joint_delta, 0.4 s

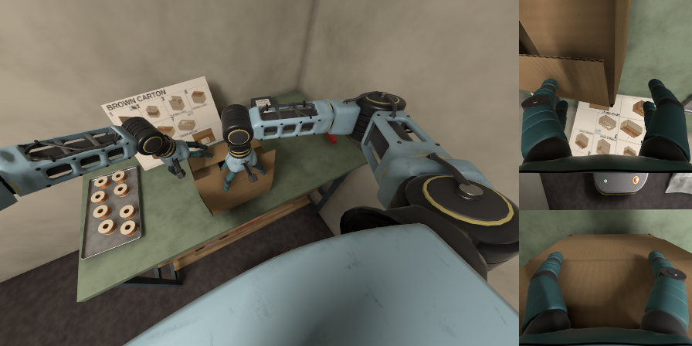R joints 71 44 -83 117 73 -90 -17, 410 -127 208, 5 0 -100, 1 100 0, 112, tips 18 -66 132, 19 66 131, -19 65 131, -19 -63 133. L joints 96 20 -116 85 88 -46 -24, 560 9 199, 29 -27 -92, 9 96 -25, 112, tips 19 66 131, 19 -72 129, -19 -66 131, -19 66 131. Torso joints 868. Base. Head -28 57. Camera 115 -32 695, 48 -25 -84, -46 -89 0

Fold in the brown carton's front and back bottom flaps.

R570522572554573425519500t500500500i500500500m500501500r500497498 L486486491487484504505496t500500501i500511504m500499499 B500500500
